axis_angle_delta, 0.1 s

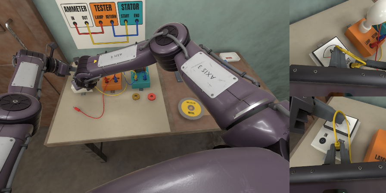R 680 91 70, 69 18 -70, 25 -97 0, 11. L 752 103 90, 24 -69 -68, -85 -49 19, 0. Base. Head -21 54. Camera 123 -26 599, 55 -21 -81, -36 -93 0

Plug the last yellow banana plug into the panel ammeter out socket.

right position: 0.0 -0.1 -1.0; rotation: -0.40 0.91 0.02 0.9; gripper: 0.0
left position: 0.2 0.0 -0.1; rotation: -0.75 0.65 -0.08 0.1
